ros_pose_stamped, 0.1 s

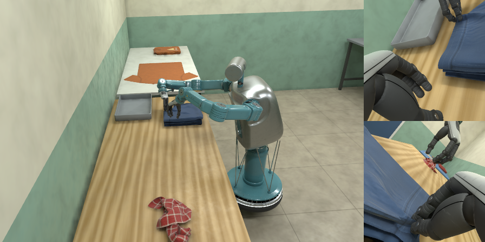R 670 -169 62, -2 40 -91, -5 91 41, 0, tips 15 38 125, 22 50 125, 4 49 125. L 619 90 131, 0 0 -100, -76 65 0, 33, tips 15 -23 125, 21 -71 126, 4 -71 125. Base. Camera 694 1868 1018, -6 -88 -46, -100 8 -2
right_pose: {position: {x: 0.6697, y: -0.1687, z: 0.0616}, orientation: {x: 0.026, y: -0.978, z: -0.207, w: 0.005}}
right_gripper: {position: 0.0000}
right_thumb: {thumb_x: 0.0149, thumb_y: 0.0381, thumb_z: 0.1253}
right_index: {index_x: 0.0215, index_y: 0.0498, index_z: 0.1255}
right_middle: {middle_x: 0.0035, middle_y: 0.0488, middle_z: 0.1247}
left_pose: {position: {x: 0.6195, y: 0.0898, z: 0.1309}, orientation: {x: 0.421, y: -0.907, z: 0.000, w: 0.000}}
left_gripper: {position: 0.0333}
left_thumb: {thumb_x: 0.0153, thumb_y: -0.0228, thumb_z: 0.1247}
left_index: {index_x: 0.0213, index_y: -0.0712, index_z: 0.1256}
left_middle: {middle_x: 0.0039, middle_y: -0.0709, middle_z: 0.1251}
base: {forward: 0.0000, left: 0.0000, turn_left: 0.000}

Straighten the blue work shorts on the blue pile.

right_pose: {position: {x: 0.6689, y: -0.1702, z: 0.0611}, orientation: {x: 0.019, y: -0.985, z: -0.172, w: 0.003}}
right_thumb: {thumb_x: 0.0174, thumb_y: 0.0606, thumb_z: 0.1148}
right_index: {index_x: 0.0195, index_y: 0.0378, index_z: 0.1195}
right_middle: {middle_x: 0.0046, middle_y: 0.0468, middle_z: 0.1217}
left_pose: {position: {x: 0.6196, y: 0.0898, z: 0.1308}, orientation: {x: 0.421, y: -0.907, z: -0.001, w: 0.001}}
left_gripper: {position: 0.0331}
left_thumb: {thumb_x: 0.0152, thumb_y: -0.0229, thumb_z: 0.1247}
left_index: {index_x: 0.0213, index_y: -0.0707, index_z: 0.1251}
left_middle: {middle_x: 0.0040, middle_y: -0.0714, middle_z: 0.1252}
base: {forward: -0.0002, left: -0.0001, turn_left: 0.000}
